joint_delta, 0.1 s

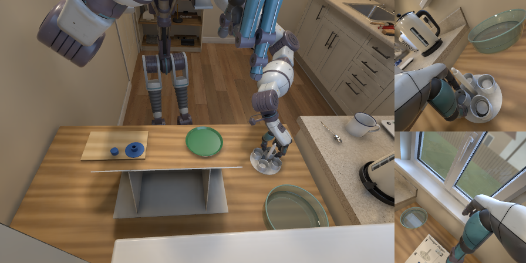R joints 100 14 -45 88 45 -113 47, 766 5 601, 0 0 -100, 100 0 0, 83, tips 21 -14 152, 22 125 154, 9 55 93. L joints 48 54 -53 108 22 -84 85, 662 350 32, 0 0 -100, -78 -62 0, 24, tips 21 -27 153, 22 -87 155, 9 -55 79. Torso joints 538. Base. Camera 1060 -165 761, -61 23 -76, 28 96 6

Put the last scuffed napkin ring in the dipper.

Rt500500500i500504498m500500499 L500500500501500499500501t500500500i500499500m500500500
